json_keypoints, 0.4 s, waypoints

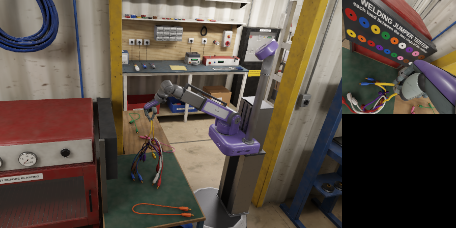R 681 147 417, -10 4 -99, 94 -33 -11, 0, tips 16 43 122, 24 52 120, 7 51 124, -8 29 64, -17 31 56. Base. Camera 996 1496 1157, -28 -85 -45, -96 28 8
{"arm": {"points": [693.2, 142.3, 535.8, 671.3, 150.0, 417.7, 690.1, 143.5, 415.5], "thumb": [16.3, 42.6, 121.9], "index": [24.4, 51.7, 120.3], "middle": [6.9, 50.7, 124.3], "ring": [-7.8, 28.9, 64.1], "little": [-17.0, 31.5, 56.4]}, "base": [0.0, 0.0, 0.000]}

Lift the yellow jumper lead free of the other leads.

{"arm": {"points": [674.5, 77.7, 464.8, 642.9, 88.3, 349.1, 661.4, 81.9, 345.1], "thumb": [21.2, 78.4, 99.8], "index": [19.2, 35.0, 112.4], "middle": [3.0, 29.3, 110.9], "ring": [-8.0, 28.6, 63.5], "little": [-16.2, 31.1, 57.3]}}
